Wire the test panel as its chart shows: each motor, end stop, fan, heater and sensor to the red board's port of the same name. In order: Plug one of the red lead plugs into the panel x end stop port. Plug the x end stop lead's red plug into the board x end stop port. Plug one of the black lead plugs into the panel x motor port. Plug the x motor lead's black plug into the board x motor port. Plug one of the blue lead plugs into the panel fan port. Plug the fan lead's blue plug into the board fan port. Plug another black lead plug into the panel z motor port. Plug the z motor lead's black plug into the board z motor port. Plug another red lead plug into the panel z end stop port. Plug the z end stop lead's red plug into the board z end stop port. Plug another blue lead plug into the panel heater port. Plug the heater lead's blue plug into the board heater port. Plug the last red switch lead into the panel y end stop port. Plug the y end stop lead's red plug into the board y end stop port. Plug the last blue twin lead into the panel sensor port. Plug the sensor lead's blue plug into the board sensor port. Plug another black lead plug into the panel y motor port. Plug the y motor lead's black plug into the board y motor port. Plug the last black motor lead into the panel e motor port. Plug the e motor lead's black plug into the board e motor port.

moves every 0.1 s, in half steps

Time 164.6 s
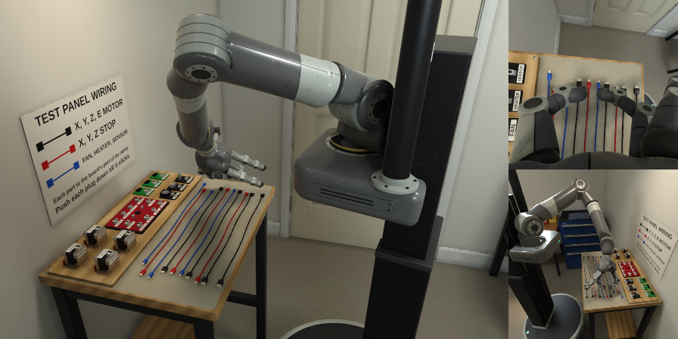C527 R473659549524581553596489473013t500478658i530625657m500515660r470625657e474536442

Rt500505496i500496503m500487493r500496503
R500500500t500503500i500501500m500499500r500501500
Rm500503502
Rt500503502
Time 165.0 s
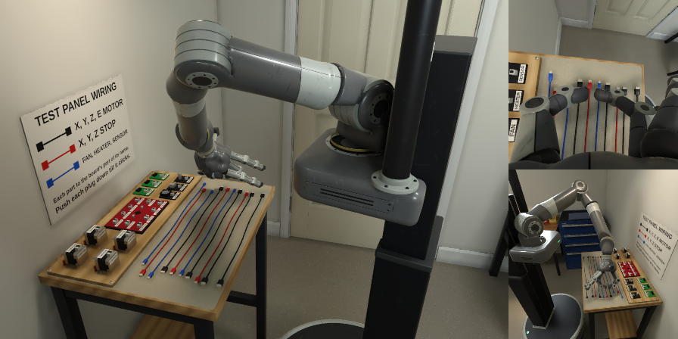C527 R472659549524580554596489474008t500481658i530624657m500513659r470624657e474538439

R500504500
R500508500t500502500
R500510500
R500512500
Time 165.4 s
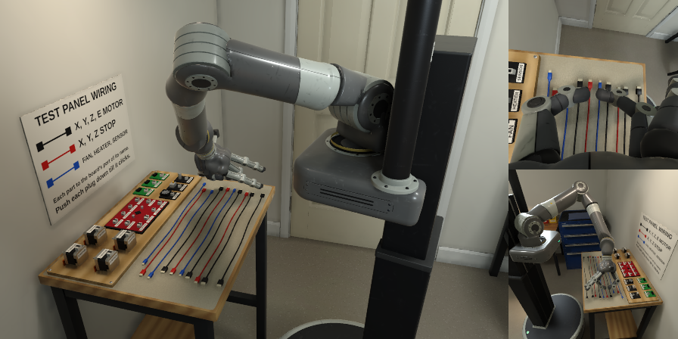C527 R472661549524580554596489474008t500483658i530624657m500514660r470624657e474539439

R500512500
R500510500
R500510500
R500508500
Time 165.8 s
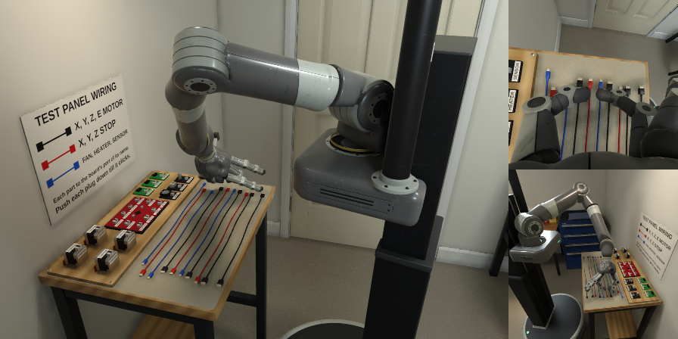C527 R472663549524580554596489474008t500483658i530624657m500514660r470624657e473541440

R500506500
R500504500
hold
hold
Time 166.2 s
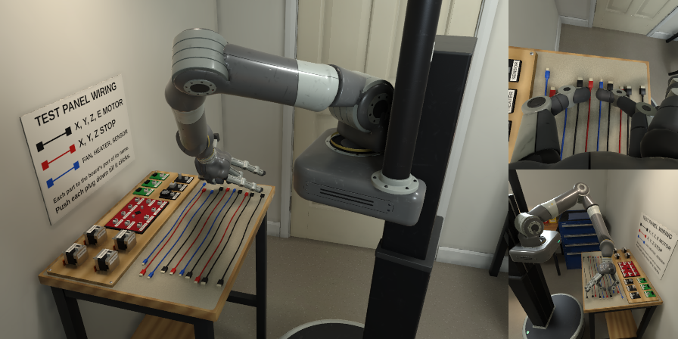C527 R472664549524580554596489474008t500483658i530624657m500514660r470624657e473542440

R510498503485502503500t500496500m500504500
R518494505469504509500t500487500m500513500
R522490509463504510500t500480502m500520502
R523488507463504510500t500480508m500525514
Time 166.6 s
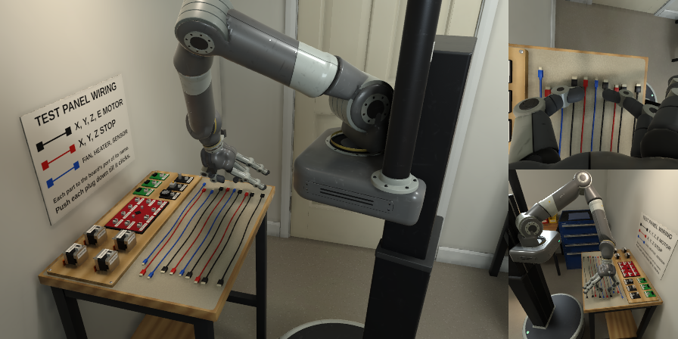C527 R476663549520591536596489474036t500470659i530624657m500529662r470624657e474527459

R521488504463506510500t500478518m500518516
R520490506461506511500
R520490508461504511500m500505506
R520490508463504510500
